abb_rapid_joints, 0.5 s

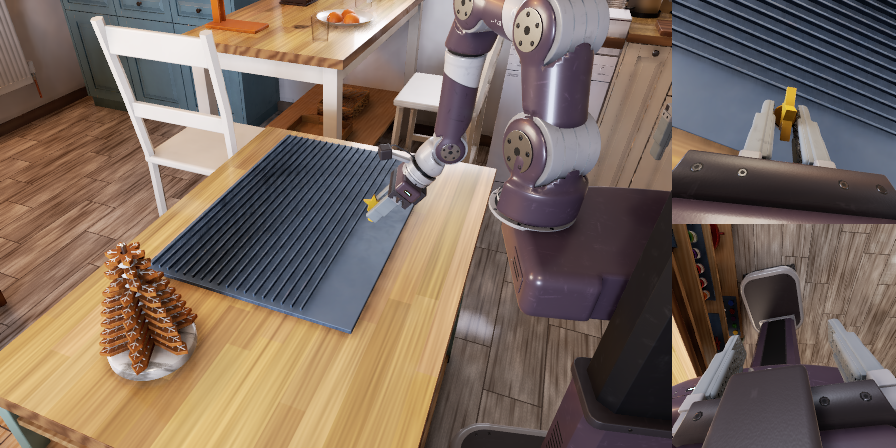R joints -21 -16 20 133 0 43 21, 257 -112 274, 0 0 -100, 0 -100 0, 94. L joints 28 15 62 101 -118 37 -2, 285 440 72, 3 61 -79, 100 -3 1, 23. Torso joints 741. Base. Camera -619 405 693, 80 11 -59, 14 -99 1
T_ROB_R: MoveAbsJ [-21.4,-15.9,19.8,133.5,0.0,42.7,21.4], vmax, fine, tool0;
T_ROB_R: g_MoveTo 94.0;
T_ROB_L: MoveAbsJ [27.7,15.1,62.4,100.8,-118.0,37.0,-1.5], vmax, fine, tool0;
T_ROB_L: g_MoveTo 23.3;
Set_torso [741.1];
Set_base [0.0,0.0,0.0];

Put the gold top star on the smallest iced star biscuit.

T_ROB_L: MoveAbsJ [49.3,6.0,54.4,109.3,-119.0,32.5,-14.1], vmax, fine, tool0;
T_ROB_L: g_MoveTo 19.4;
Set_base [0.0,-0.1,0.0];
